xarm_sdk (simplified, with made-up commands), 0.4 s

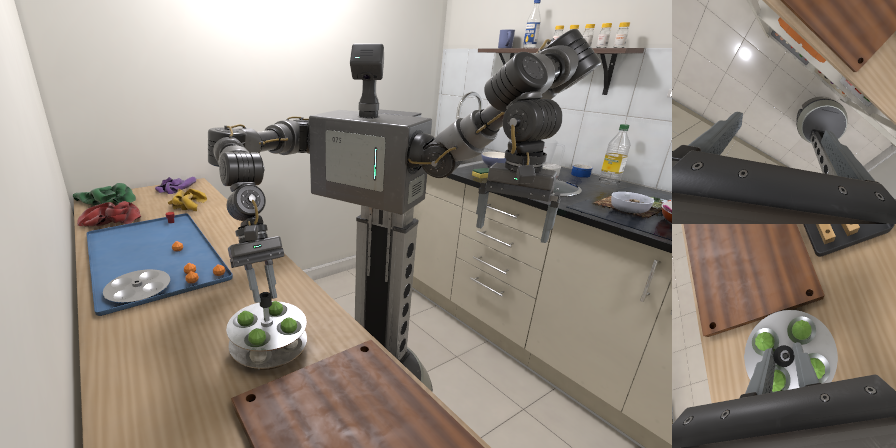R 652 100 149, 25 43 -87, 87 -50 0, 26. L 388 527 320, 0 0 -100, 0 -100 0, 110. Base. Camera 1187 655 643, -76 -52 -39, -57 82 0
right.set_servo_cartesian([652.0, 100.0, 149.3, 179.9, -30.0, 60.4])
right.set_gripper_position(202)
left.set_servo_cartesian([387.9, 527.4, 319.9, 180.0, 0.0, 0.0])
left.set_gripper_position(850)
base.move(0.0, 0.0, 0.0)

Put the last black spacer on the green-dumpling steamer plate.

right.set_servo_cartesian([652.1, 99.3, 107.0, 179.9, -30.0, 60.3])
right.set_gripper_position(318)
left.set_servo_cartesian([387.9, 527.6, 319.8, 180.0, 0.0, 0.0])
